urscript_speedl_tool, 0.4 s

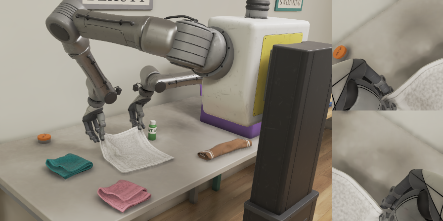R -80 586 1540, 22 92 -33, -65 39 65, 0, tips 18 48 133, 26 61 136, 7 60 136, -11 53 131. L -222 586 1398, 33 92 -22, 65 -39 -65, 0, tips 18 -47 133, 26 -60 136, 6 -60 134, -11 -55 131. Base. Camera 667, 2 31 95, 100 -7 0

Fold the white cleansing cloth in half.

speedl(in_tool([0.001, -0.034, -0.005, -0.18, 0.00, -0.01]), a=5) # right
rq_move(255) # right
set_thumb([0.000, 0.000, 0.000]) # right
set_index([0.000, 0.000, 0.000]) # right
set_middle([0.000, 0.000, 0.000]) # right
set_ring([0.000, 0.000, 0.000]) # right
speedl(in_tool([0.001, 0.037, -0.005, 0.15, 0.01, 0.02]), a=5) # left
rq_move(255) # left
set_thumb([0.000, 0.000, 0.000]) # left
set_index([0.000, 0.000, 0.000]) # left
set_middle([0.000, 0.000, 0.000]) # left
set_ring([0.000, 0.000, 0.000]) # left
set_base([0.000, 0.000, 0.000])
